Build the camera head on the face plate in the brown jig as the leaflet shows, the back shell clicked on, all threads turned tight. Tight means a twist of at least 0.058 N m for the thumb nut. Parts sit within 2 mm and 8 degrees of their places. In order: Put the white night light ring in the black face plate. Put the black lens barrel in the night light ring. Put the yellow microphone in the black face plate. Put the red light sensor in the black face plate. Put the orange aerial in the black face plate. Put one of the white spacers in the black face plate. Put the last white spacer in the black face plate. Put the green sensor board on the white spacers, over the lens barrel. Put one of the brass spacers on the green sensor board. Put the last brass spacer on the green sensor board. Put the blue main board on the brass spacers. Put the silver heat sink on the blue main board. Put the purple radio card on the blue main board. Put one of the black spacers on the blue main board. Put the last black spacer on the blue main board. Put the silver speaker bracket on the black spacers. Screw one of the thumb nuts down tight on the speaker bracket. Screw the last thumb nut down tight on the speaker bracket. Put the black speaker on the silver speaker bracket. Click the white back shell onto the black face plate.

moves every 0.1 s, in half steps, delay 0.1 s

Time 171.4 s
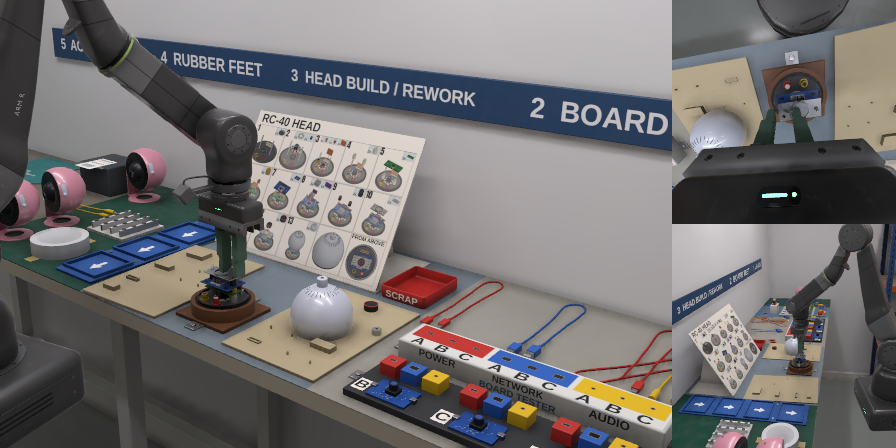C519 R459626558500600500426500567021e401498538

hold
R499498501500492500500
R499498501500452500500
R500500500500408500500
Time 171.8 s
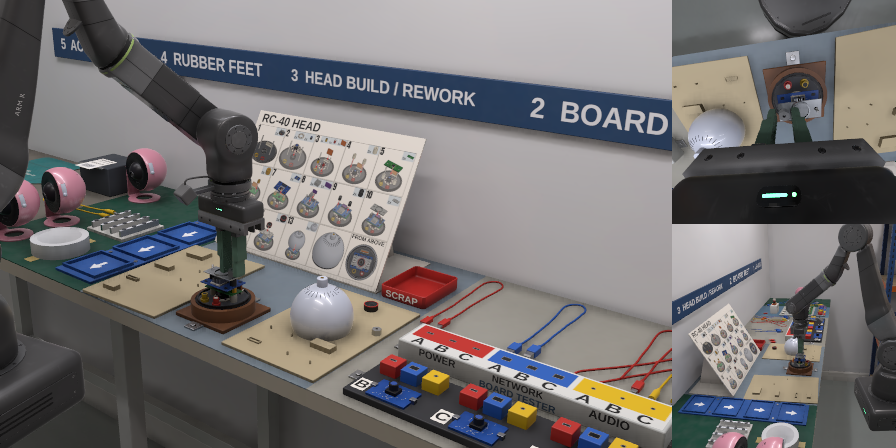C519 R459626559500600500416500554021e401498538

R500500500500390500500
R499498499500386500500
R497498500500386500500
R497498500500386500500
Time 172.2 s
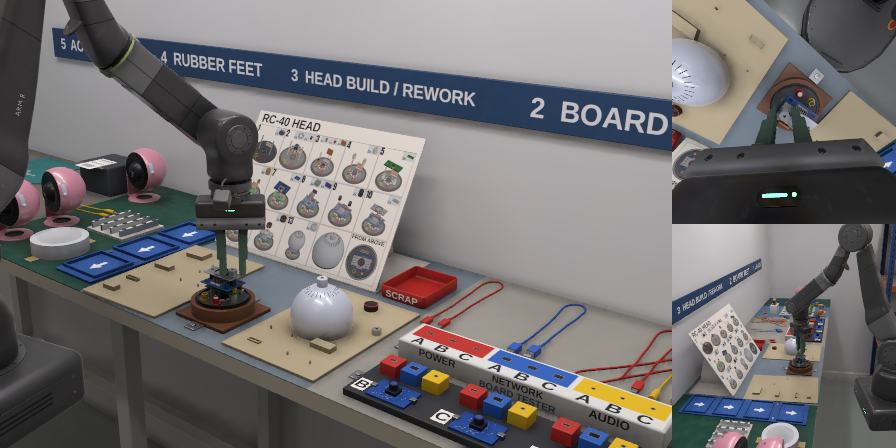C519 R459626559500600500404500472021e401498538

R499500499500386500500
R499500499500388500500
R497498500500388500500
R497498500500386500500
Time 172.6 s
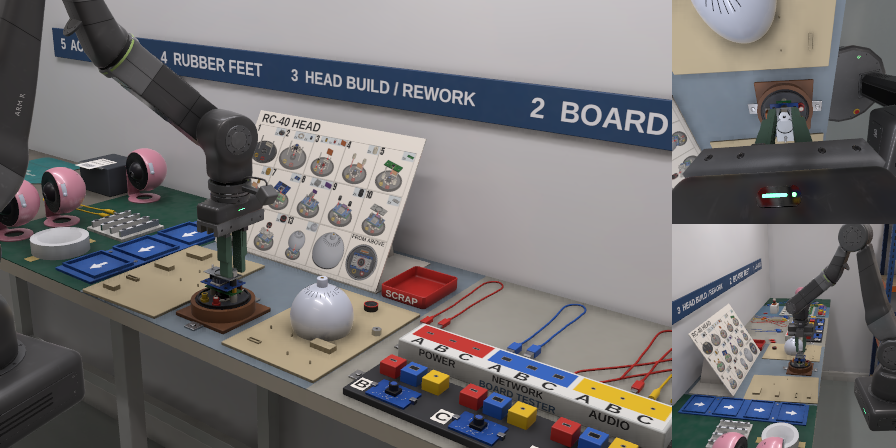C519 R459626559500600500460500408021e401498538

R499498499499386501500
R499500499499386501500
R500500500500386500500
R499498501500386500500
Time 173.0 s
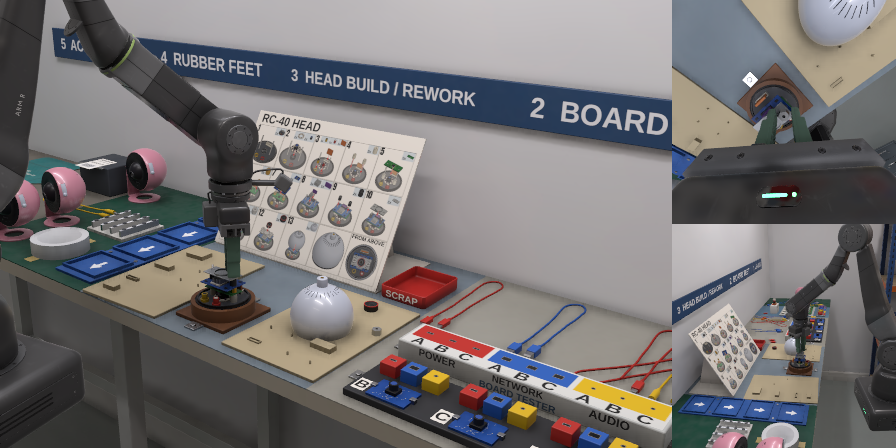C519 R459626559500600500545500411021e401499538

R497498500500386500500
R499498499500388500500
R499498499500388500500
R497500500500386500500
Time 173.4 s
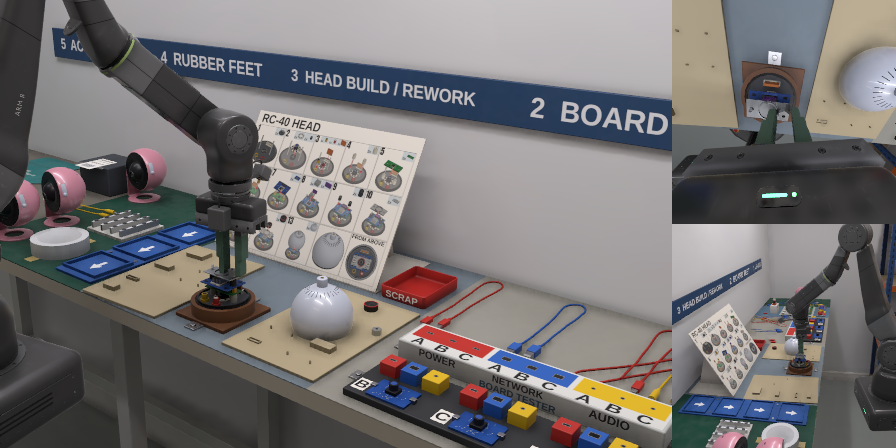C519 R459626559500600500597500476021e401498538

R497500500500386500500
R499498499500386500500
R499498499500386500500
R500500500500386500500
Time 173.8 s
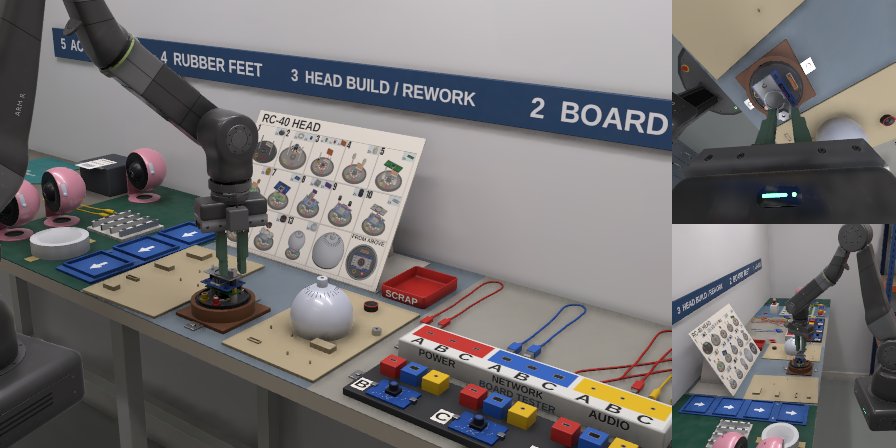C519 R459626558500600500580500560021e401498538

R499500501500388500500
R497498500500396500489
R499498499500434500500
hold
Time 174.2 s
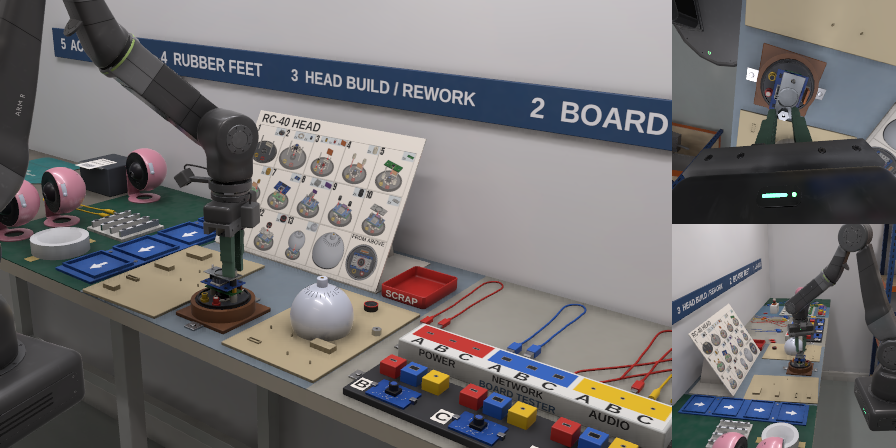C519 R459626559500600500522500598014e401498538

hold
R499500499500508500500
R499500499500548500500
R497500500500592500500
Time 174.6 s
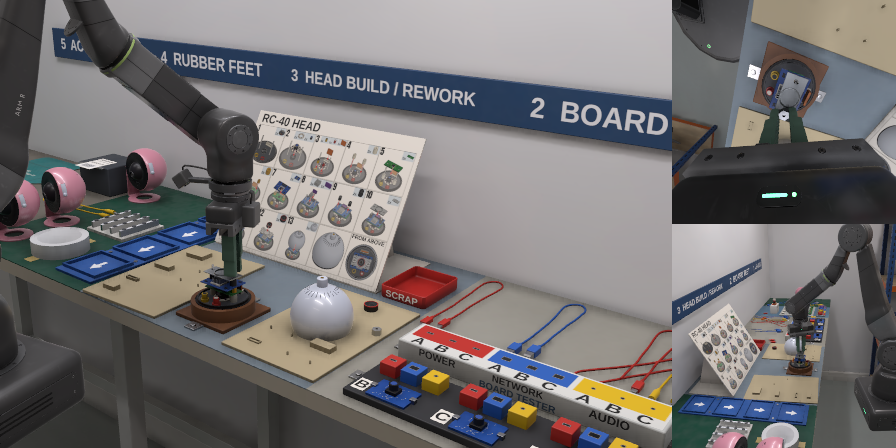C519 R459626559500600500536500593014e401498538

R497500500500612500500
R499500499500614500500
R499500499500614500500
R500500500500614500500
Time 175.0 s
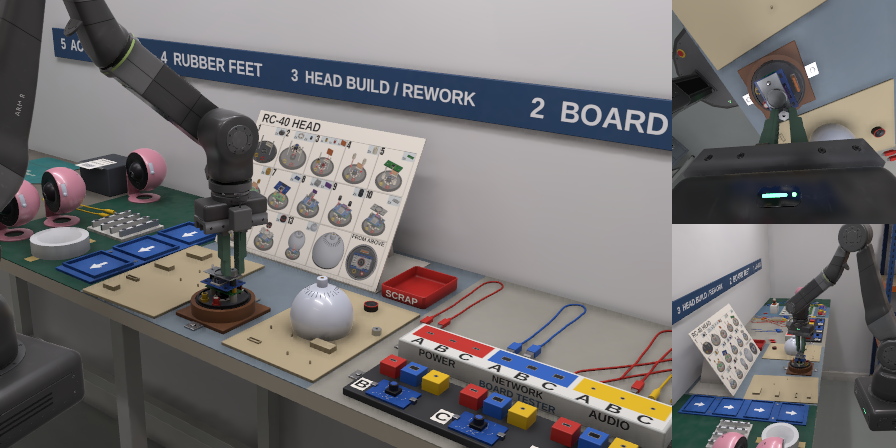C519 R459626558500600500594500533014e401498538

R500500500499614499500
R500500500499614499500
R500500500500614500500
R500500500501614499500
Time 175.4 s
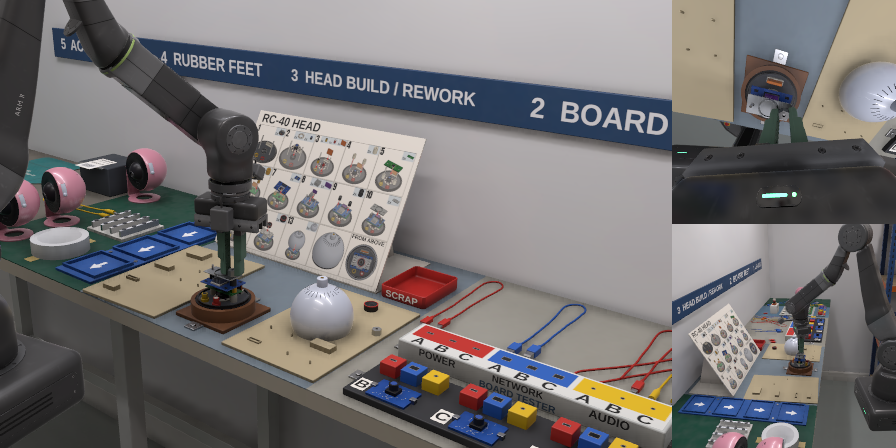C519 R459626559499600500586500449014e401499538

R500500500500614497500
R500500500499614499500
R500500500500614500500
R500500500500614500500
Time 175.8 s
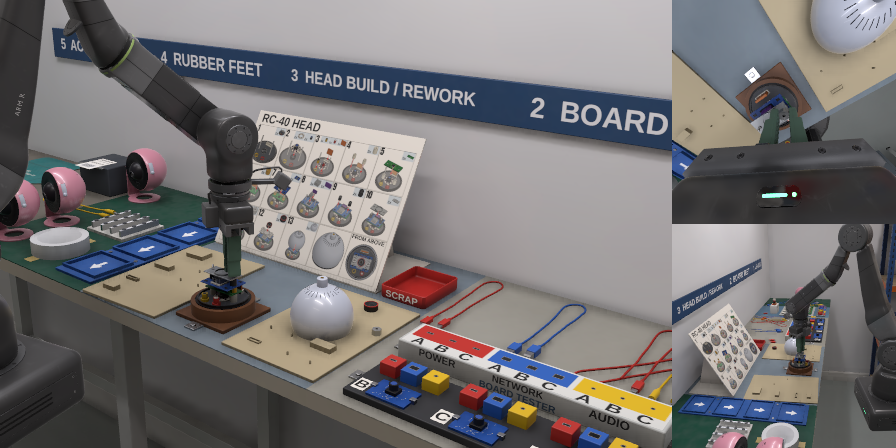C519 R459626559500600500516500401014e401499538

R500500500500614500500
R499500499501616499500
R499500499500616497500
R500500500499614499500
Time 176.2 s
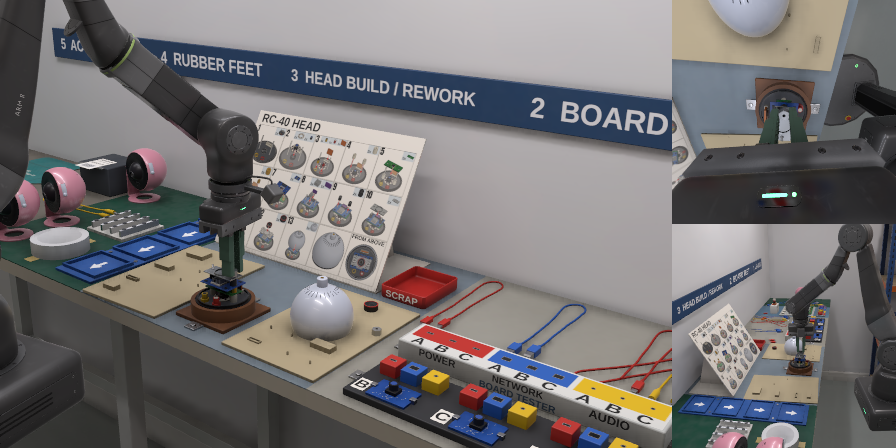C519 R459626559500600500433500425014e401498538

R500500500500614500500
R499500499500614500500
R499500499500614500500
R499500499499614499500
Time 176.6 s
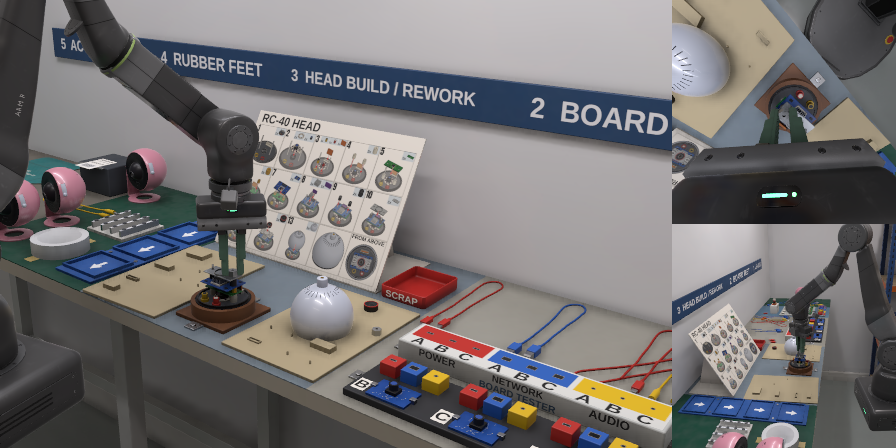C519 R459626559499600500400499503014e401499538

R499500499499614499500
R499500499501606499500
R499500499501566499500
hold
